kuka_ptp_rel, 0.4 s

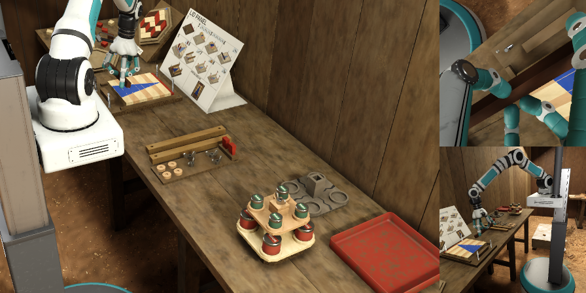R joints -56 53 76 11 59 48, 367 534 951, -21 -2 -98, 98 3 -21, 16, tips 0 -16 133, 89 -29 145, 10 12 132, -10 12 131, -93 -31 144. Torso joints 772. Base. Camera -169 -1157 1827, 42 72 -56, 88 -47 5

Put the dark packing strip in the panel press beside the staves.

PTP_REL {A1 -3.20, A2 10.13, A3 -18.27, A4 -0.33, A5 7.51, A6 4.24}
GRIP(0.7)
SET_middle({middle_x -1.1, middle_y 0.6, middle_z -0.7})
